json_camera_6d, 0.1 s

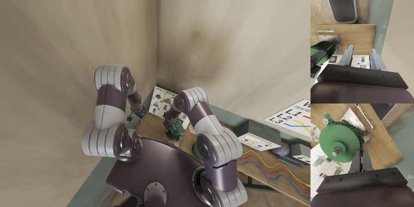R 109 192 832, 0 56 83, -87 41 -27, 10. L -112 103 762, 0 57 82, -78 -51 35, 50. Base. Camera 986, 0 -56 -83
{"right": {"position": [0.109, 0.192, 0.832], "rotation": [0.491, 0.723, -0.486, -0.871, 0.407, -0.275], "gripper": 0.010}, "left": {"position": [-0.112, 0.103, 0.762], "rotation": [-0.621, 0.644, -0.445, -0.783, -0.513, 0.351], "gripper": 0.050}, "base": [0.000, 0.000, 0.000]}

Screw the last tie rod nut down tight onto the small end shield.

{"right": {"position": [0.109, 0.194, 0.831], "rotation": [0.021, 0.829, -0.559, -1.000, 0.017, -0.013], "gripper": 0.008}, "left": {"position": [-0.112, 0.103, 0.762], "rotation": [-0.622, 0.645, -0.445, -0.783, -0.513, 0.351], "gripper": 0.050}, "base": [0.000, 0.000, 0.000]}
